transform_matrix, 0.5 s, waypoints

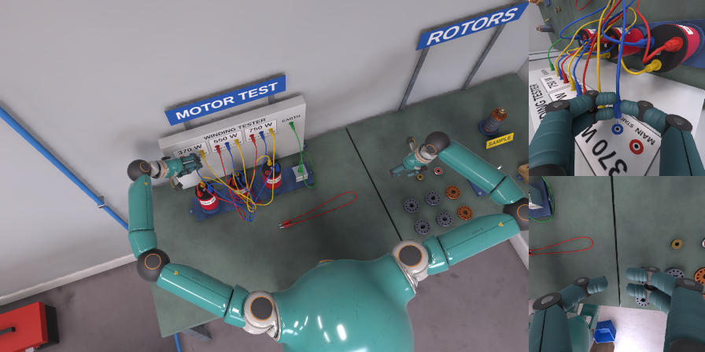R 392 -382 193, 10 19 -98, 0 -98 -19, 22, tips 0 -20 130, 12 19 131, -12 19 130. L 632 296 242, 20 -69 -69, 4 71 -70, 4, tips 0 12 130, 12 -8 130, -12 -9 132. Base. Camera -91 204 1548, 42 -8 -90, -30 -95 -5
right matrix: 0.995 0.003 0.095 0.392 -0.015 -0.981 0.192 -0.382 0.094 -0.192 -0.977 0.193; gripper: 0.022; thumb: 0.000 -0.020 0.130; index: 0.012 0.019 0.131; middle: -0.012 0.019 0.130
left matrix: -0.979 0.044 0.201 0.632 -0.110 0.713 -0.693 0.296 -0.174 -0.700 -0.693 0.242; gripper: 0.004; thumb: 0.000 0.012 0.130; index: 0.012 -0.008 0.130; middle: -0.012 -0.009 0.132
base: 0.000 0.000 0.000

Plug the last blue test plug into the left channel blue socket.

right matrix: 0.996 0.003 0.095 0.392 -0.015 -0.981 0.192 -0.382 0.094 -0.193 -0.977 0.193; thumb: 0.000 -0.021 0.129; index: 0.012 0.020 0.130
left matrix: -0.981 0.045 0.188 0.651 -0.100 0.713 -0.694 0.298 -0.165 -0.699 -0.695 0.242; gripper: 0.000; thumb: 0.000 -0.005 0.117; index: 0.012 0.005 0.122; middle: -0.012 0.007 0.122
